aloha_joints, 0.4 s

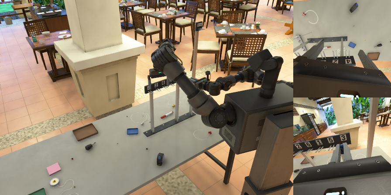R joints 88 1 -95 107 -2 -86 -84, 588 140 434, 94 34 -7, 34 -94 0, 11. L joints -31 147 32 92 -73 45 131, 509 405 473, 0 0 -100, 0 100 0, 110. Torso joints 771. Base. Camera -731 804 1194, 82 -21 -53, -27 -96 -4
[-0.539, 2.559, 0.567, 1.607, -1.275, 0.789, 2.282, 1.00, 1.535, 0.017, -1.665, 1.865, -0.042, -1.497, -1.458, 0.10, 0.771, 0.000, 0.000, 0.000]

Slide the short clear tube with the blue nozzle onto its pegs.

[-0.537, 2.560, 0.566, 1.606, -1.277, 0.791, 2.281, 1.00, 1.542, -0.006, -1.694, 1.701, 0.004, -1.356, -1.466, 0.00, 0.770, 0.000, 0.000, 0.000]
